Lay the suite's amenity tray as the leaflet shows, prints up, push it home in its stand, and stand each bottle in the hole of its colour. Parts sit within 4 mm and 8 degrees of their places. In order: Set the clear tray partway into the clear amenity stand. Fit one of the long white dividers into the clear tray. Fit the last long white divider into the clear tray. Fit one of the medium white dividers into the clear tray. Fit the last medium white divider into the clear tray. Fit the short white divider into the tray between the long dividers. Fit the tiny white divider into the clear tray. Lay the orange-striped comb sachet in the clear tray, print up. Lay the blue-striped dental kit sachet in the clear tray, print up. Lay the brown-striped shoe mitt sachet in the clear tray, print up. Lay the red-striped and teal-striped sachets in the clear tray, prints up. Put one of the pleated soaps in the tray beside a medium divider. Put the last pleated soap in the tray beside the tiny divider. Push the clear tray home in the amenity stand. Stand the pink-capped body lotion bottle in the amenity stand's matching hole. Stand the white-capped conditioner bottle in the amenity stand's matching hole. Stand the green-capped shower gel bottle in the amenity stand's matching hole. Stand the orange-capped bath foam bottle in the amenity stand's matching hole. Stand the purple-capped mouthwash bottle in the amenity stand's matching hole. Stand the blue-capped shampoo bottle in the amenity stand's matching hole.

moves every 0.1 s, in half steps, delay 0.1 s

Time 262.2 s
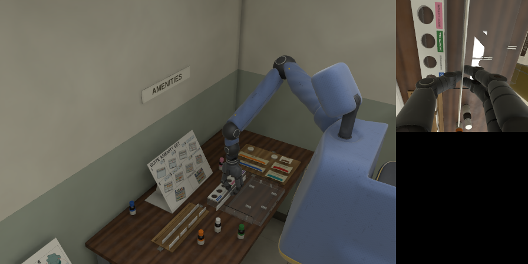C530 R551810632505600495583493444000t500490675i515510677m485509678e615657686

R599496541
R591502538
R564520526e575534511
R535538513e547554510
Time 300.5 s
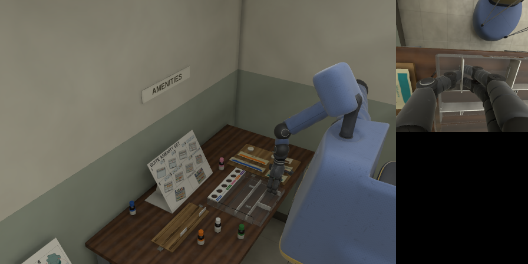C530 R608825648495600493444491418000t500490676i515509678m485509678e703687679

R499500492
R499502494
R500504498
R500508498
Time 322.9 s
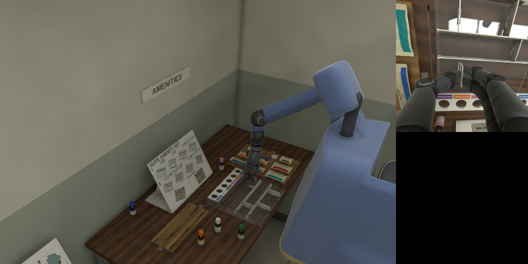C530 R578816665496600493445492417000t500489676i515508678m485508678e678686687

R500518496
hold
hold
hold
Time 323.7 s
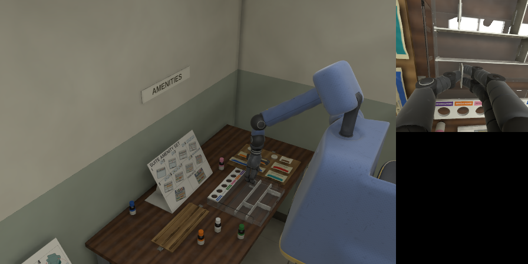C530 R578820665496600493445492417000t500489676i515508678m485508678e677687687

R503500494
R505500492
R505506494
R500510496
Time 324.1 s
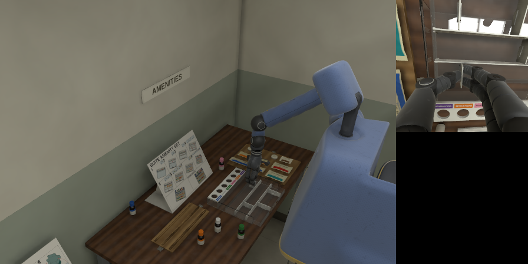C530 R579821664496600493445492417000t500489676i515508678m485508678e677688687

R498514496
R498514496
R502510500
R504502502
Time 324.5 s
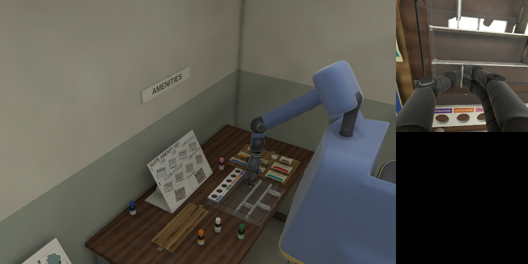C530 R578824664496600493445492417000t500489676i515508678m485508678e676689687

R502498498
R499500494
R499502494
R500504498
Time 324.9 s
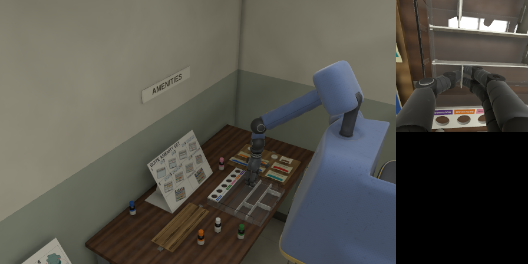C530 R578825664496600493445492417000t500489676i515508678m485508678e676689687

R500506498
R500510498
hold
hold
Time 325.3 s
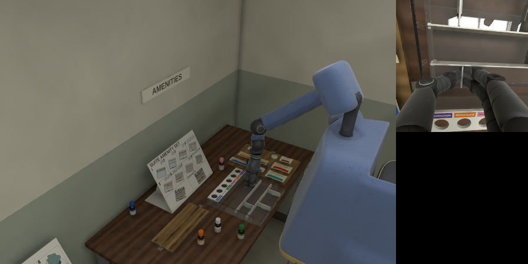C530 R578827664496600493445492417000t500489676i515508678m485508678e675690687

Rt500516492i500487494m500487494
Rt500505498i500495498m500495498
Rt500499500i500501500m500501500
Rt500498500i500502500m500502500
Rt500497500i500503500m500503500
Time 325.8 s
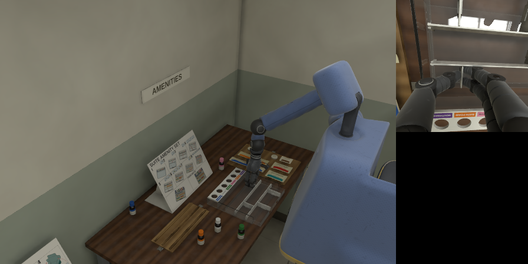C530 R578827664496600493445492417000t500487676i515510679m485510678e675690687

Rt500496500i500504500m500504500
Rt500487500i500515499m500514499
Rt500484500i500515500m500515500
Rt500490500i500511500m500511500
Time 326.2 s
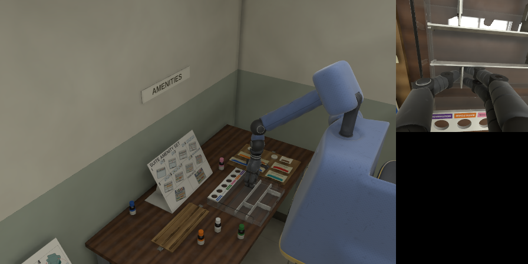C530 R578827664496600493445492417011t500481676i515515678m485515678e675690687

Rt500495500i500504500
R500494496t500498501m500501500
R500478496502500498500
R500458496506500497500t500501501
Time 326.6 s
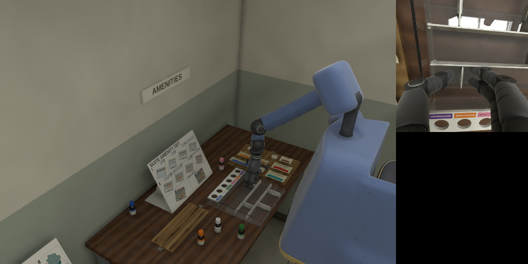C530 R579827664496600493445492417033t500471676i515526678m485526678e675690687

R500444496508500497500t500502500
R498442496506500497500t500502500
R498452496505500494500e492484503
R498466498504500496500e490482503
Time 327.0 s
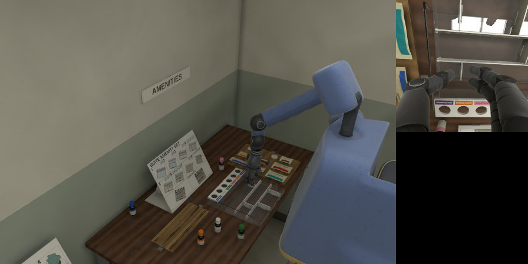C530 R579816664498600498444497417031t500472677i515526678m485526678e675686688

R500482498e494494499
R500492498502500498500
hold
hold
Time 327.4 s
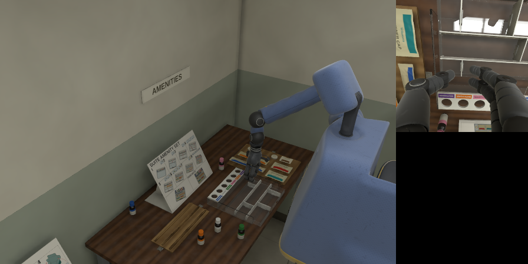C530 R578813664500600500444500417031t500472677i515526678m485526678e674685688

hold
Rt500491503i500509503m500509503
Rt500474506i500529506m500529506
Rt500449503i500551503m500551503
Rt500450498i500551497m500551497
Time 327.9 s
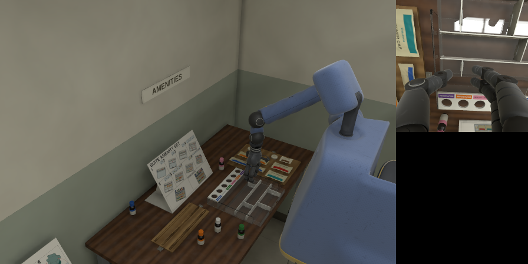C530 R578813664500600500444500417053t500462680i515537682m485537682e674685688

Rt500464494i500532495m500532495
Rt500483495i500518495m500517495
Rt500493497
Ri500504499
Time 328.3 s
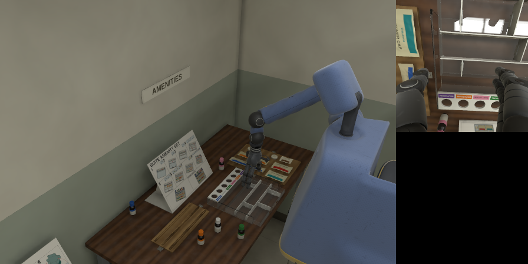C530 R578813664500600500444500417152t500410678i515588679m485588679e674685688

R502498500t500503499i500497499m500497499e508510499
R505498516t500512500i500488500m500489500
R507498535t500512500i500489500m500489500
R507494553t500510500i500489500m500489500
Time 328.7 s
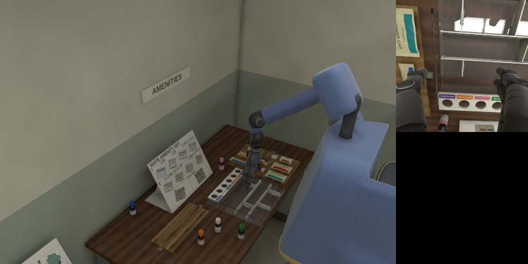C530 R579813667500600500444500417142t500417677i515581679m485581679e676686688

R511500563t500507500i500489500m500489500
R512500571t500506500i500489500m500489500
R514498573t500506500i500489500m500489500
R515498578t500506500i500489500m500489500
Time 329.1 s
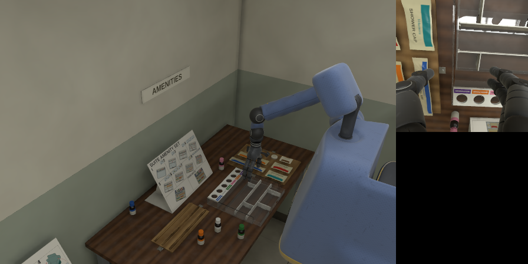C530 R581814679500600500444500417121t500426677i515570678m485569678e679686687

R515498578t500507500i500489500m500489500
R513498577502498500500t500508500i500489500m500489500e500494500
R514498575t500508500i500489500m500489500
R512498575t500509499i500489497m500488496
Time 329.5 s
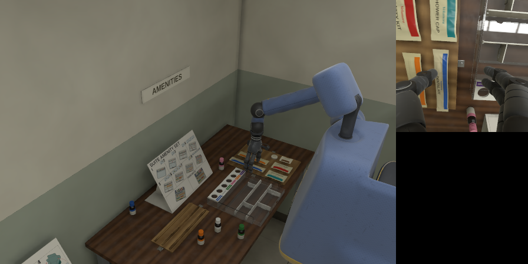C530 R584814696500600499445499417099t500434677i515556678m485556678e682685686

R516500576t500509499i500488491m500488491
R513498577t500509500i500488486m500490489
R514498575t500509500i500495492
R512496571t500512493i500497494m500497493
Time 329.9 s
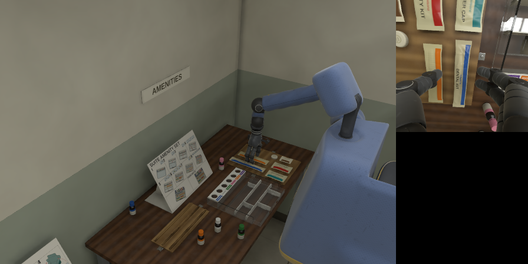C530 R587814713500600499445499416072t500445677i515540669m485540670e682685686

R512496565502500498500t500512488i500499497
R511498557t500509491i500500499m500501500e480498504
R508500547t500505500i500496498m500496498e480498504
R505502533t500497502i500500499m500499499
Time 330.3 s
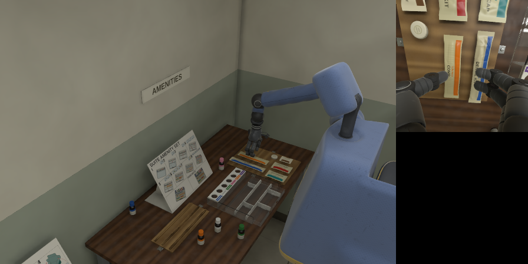C530 R589815728500600499445499416054t500460667i515537664m485537664e679685687

R504504518t500500496
R503502508t500503496i500499500m500499500
Rt500509496i500494499m500495499
Rt500500497i500501500m500501500
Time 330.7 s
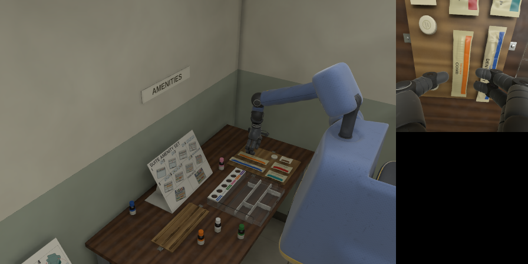C530 R590816734500600499445500416050t500463665i515535663m485535663e677685687

hold
R500500496
R500516498
R500534500500500502500
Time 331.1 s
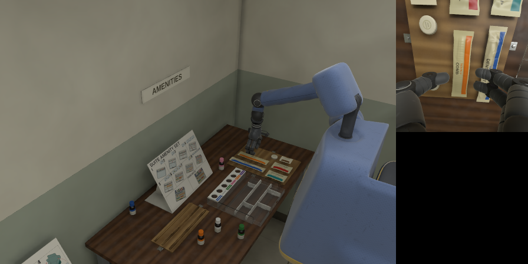C530 R590817734500600500445500416052t500462662i515536663m485536663e676686688

R502546500
R502548500
R500538498500500502500
R500528496
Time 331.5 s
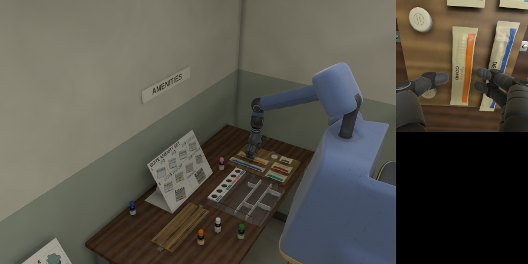C530 R590827734500600499445499416052t500462662i515537663m485536663e674690688

R500520498
R500516498
hold
R500500496
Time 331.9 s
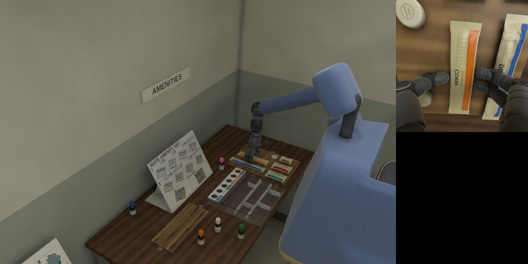C530 R590832735499600499445499416052t500462661i515537663m485536663e672691688

hold
hold
R500498496t500508497i500491497m500492497
R500496496t500512497i500488497m500488497
R500496498t500510498i500489498
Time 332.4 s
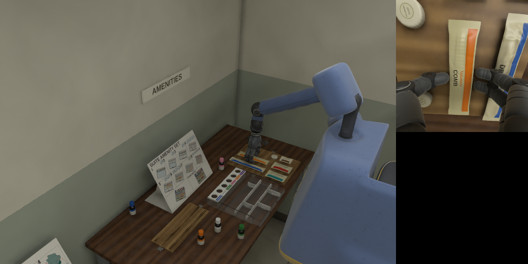C530 R590832734499600499445499416049t500464660i515535662m485535662e673691688

R502496500t500506499
Rt500504500i500500499m500500499
R502494498
Rm500501500
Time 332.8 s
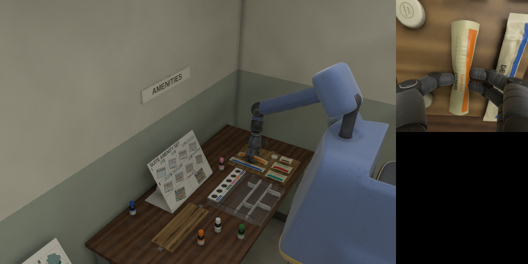C530 R590832735499600499445499416028t500475658i515525660m485525660e673691688

R500494498
R500494496
R500492496
hold
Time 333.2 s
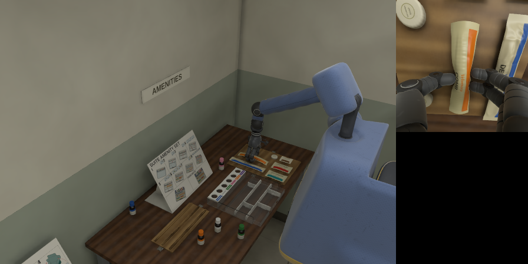C530 R590831735499600499445499416028t500476659i515527659m485526660e673691688

R500496498
hold
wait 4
R500492496
R500488498
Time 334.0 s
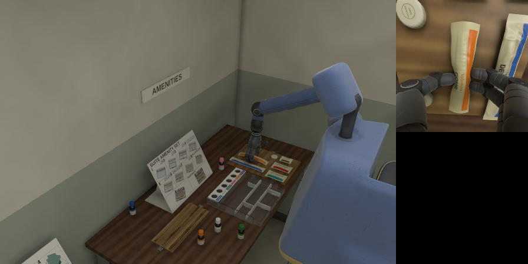C530 R590831735499600499445499416028t500476659i515527659m485526660e673691688

R500482498e494496501
R502478496e496492502
R502470496e498490502
R500462498
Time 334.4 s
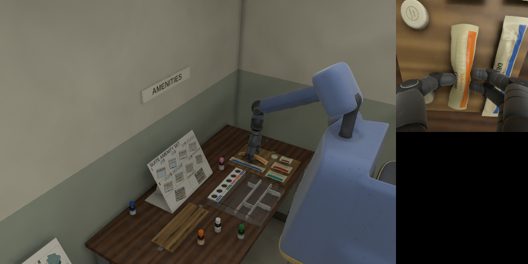C530 R590828735499600499445499416028t500476659i515527659m485526660e674689688

R500452498
R500448496
R500450496
R500458498
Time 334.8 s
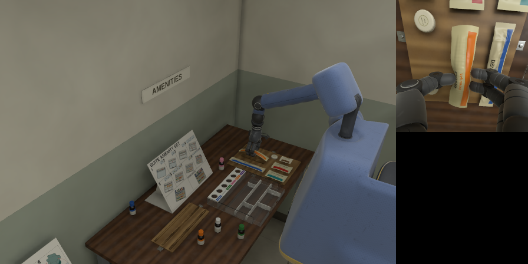C530 R590820735499600499445499416028t500476659i515527659m485526660e677686687

R500464498
R500470498
R500480496
hold
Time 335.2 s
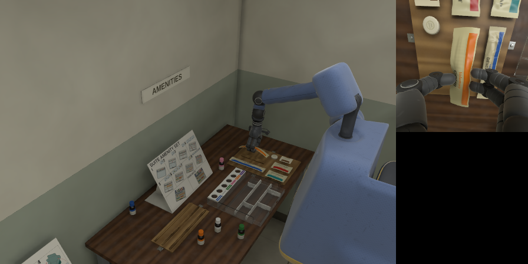C530 R590813735499600499445499416028t500476659i515527659m485526660e679685687

hold
R500496498
hold
hold
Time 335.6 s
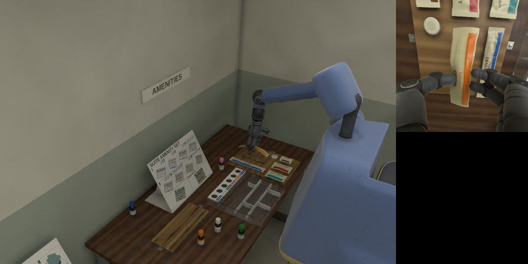C530 R590812735499600499445499416028t500476659i515527659m485526660e679684687

hold
R500494496
hold
hold
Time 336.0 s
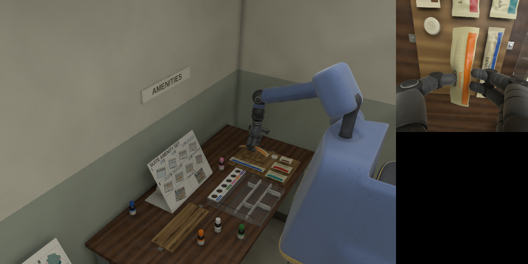C530 R590812735499600499445499416028t500476659i515527659m485526660e679684687

R500496498
hold
hold
hold
hold
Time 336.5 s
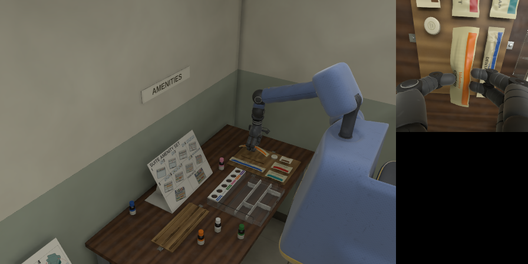C530 R590812735499600499445499416028t500476659i515527659m485526660e679684687

hold
hold
hold
hold
R500488482500508500500
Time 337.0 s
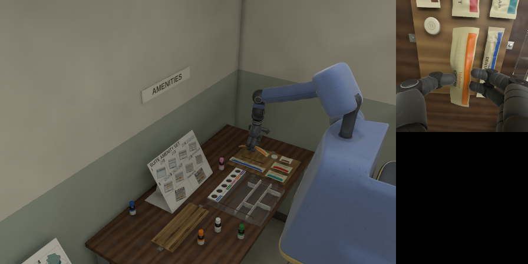C530 R590812735499600499445499416028t500476659i515527659m485526660e679684687

R497482464500518500500
R497484444500528500500
R496492429500534500500
R497496423500538500500
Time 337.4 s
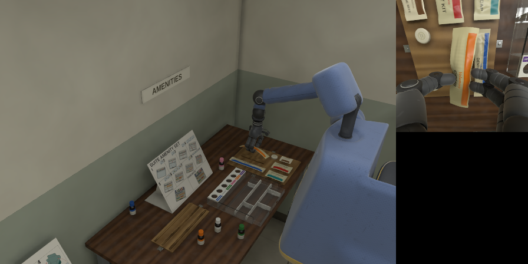C530 R590809727499600499433499426028t500476659i515527659m485526660e682684686

R495496421500538500500e512496497
R495498423500538500500
R495496423500538500500
R495496423498536500500
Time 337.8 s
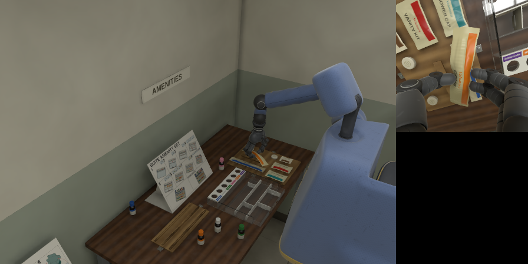C530 R588809711499600501415500448028t500476659i515527659m485526660e686684685

R495496423498536502500
R495498423498538500500
R497498423498538500500
R495496423500538500500
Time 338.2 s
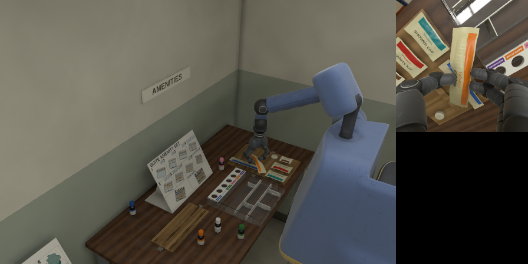C530 R587809693499600501403500477028t500476659i515527659m485526660e688685685

R495496423500538500500
R495498421498536500500
R495498421498536500500e490502503
R495496423498538500500e490502503
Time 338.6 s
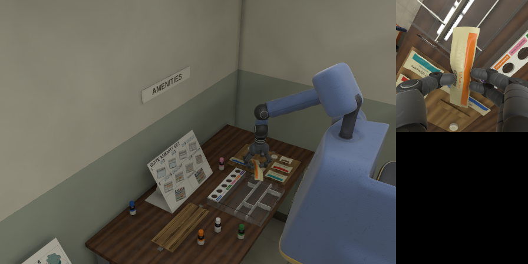C530 R586810679500600501400500501028t500476659i515527659m485526660e687686685

R495496423500538500500e486502505
R497498423500538500500
R495496423498536500500
R495496423498536500500
